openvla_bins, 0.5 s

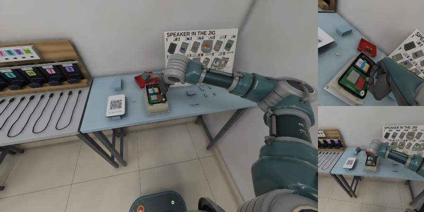R 17 -72 596, 0 64 77, -24 -75 62, 0, tips 17 40 104, 19 53 105, 6 44 69, -10 40 61, -21 39 55. Base. Camera 497, 0 -64 -77

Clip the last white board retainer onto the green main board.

128 125 124 128 128 128 22 128 127 128 128 129 128 128 128 131 129 128 130 128 128 129 128 128 128
